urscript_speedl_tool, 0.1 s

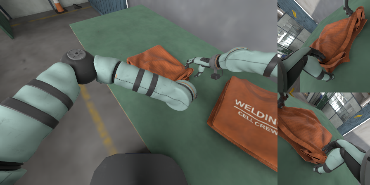R 282 422 399, -8 99 12, -57 -15 81, 54, tips 13 6 104, 18 73 105, 3 73 105. L 97 431 277, -4 99 12, 29 13 -95, 54, tips 12 -6 105, 18 -72 106, 3 -72 106. Base. Head 0 45. Camera 470, 0 85 53, 100 0 0

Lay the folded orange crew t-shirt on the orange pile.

speedl(in_tool([-0.005, -0.005, 0.018, 0.12, 0.00, 0.00]), a=5) # right
rq_move(84) # right
set_thumb([0.000, 0.000, 0.000]) # right
set_index([0.000, 0.000, 0.000]) # right
set_middle([0.000, 0.000, 0.000]) # right
speedl(in_tool([0.001, 0.000, 0.006, 0.00, 0.00, 0.00]), a=5) # left
rq_move(85) # left
set_thumb([0.000, 0.000, 0.000]) # left
set_index([0.000, 0.000, 0.000]) # left
set_middle([0.000, 0.000, 0.000]) # left
set_base([0.000, 0.000, 0.00])
set_head([0.00, 0.00])
